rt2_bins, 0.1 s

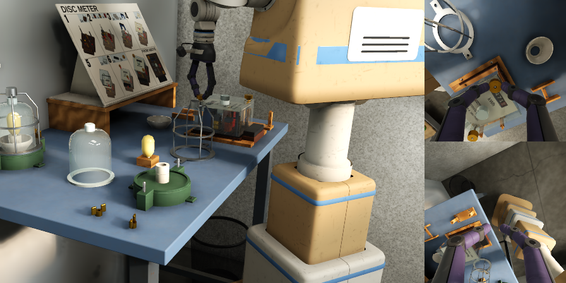R 303 -177 230, 0 0 -100, -96 -27 0, 15, tips 0 -16 146, 0 15 147. L 404 134 126, 0 0 -100, 97 23 0, 19, tips 0 18 145, 0 -17 146. Base. Camera -777 726 413, 84 -45 -31, -46 -89 5

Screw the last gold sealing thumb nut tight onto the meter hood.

0 128 128 128 128 128 128 225 128 128 128 128 128 128 128 128 128 128 128 84 248 128 128 128 128 128 128 128 128 128
